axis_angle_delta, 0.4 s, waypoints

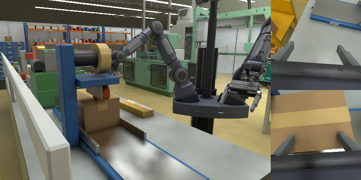R 367 -656 198, 47 -45 -76, -69 -72 0, 109. L 569 27 194, 65 -44 -62, -57 -82 0, 110. Camera 1423 -225 431, -96 -19 -21, -19 98 0

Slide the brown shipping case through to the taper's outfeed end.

right position: -6.5 -5.8 -2.0; rotation: 0.48 0.53 -0.69 3.5; gripper: 11.0
left position: 0.0 -0.1 0.0; rotation: 0.99 -0.01 0.16 0.1
